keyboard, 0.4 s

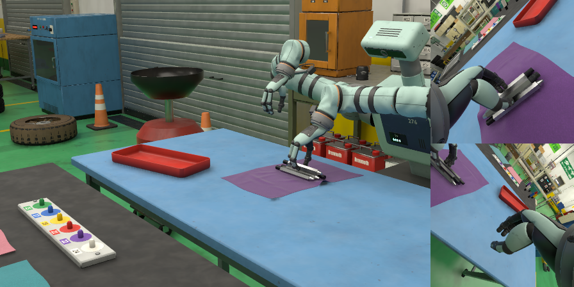R 180 372 1816, 0 100 0, -83 0 -55, 22, tips 13 22 104, 18 56 106, 4 57 105. L 220 465 1519, -6 99 9, 82 0 58, 23, tips 13 -21 104, 18 -57 105, 3 -56 105. Base. Camera 495, -1 25 97, 100 3 0

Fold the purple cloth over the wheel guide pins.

R> d25 f21 s55 q2 z16 thumb 0 -7 0 index 0 7 0 middle 0 8 1 L> d21 r31 s2 k1 e1 l1 z14 thumb 0 8 0 index 0 -9 0 middle 0 -8 0
